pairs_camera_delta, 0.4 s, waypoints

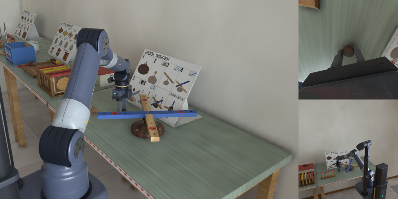R -132 54 1432, -3 93 37, 44 -32 84, 36. Base. Camera 625, 3 -92 -38

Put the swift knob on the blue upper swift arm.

position x=+13 y=-39 z=-30 rotation rx=+0.2 ry=-8.4 rz=-3.2 grip=-8 | base forward=+0 left=+0 turn_left=+0.0
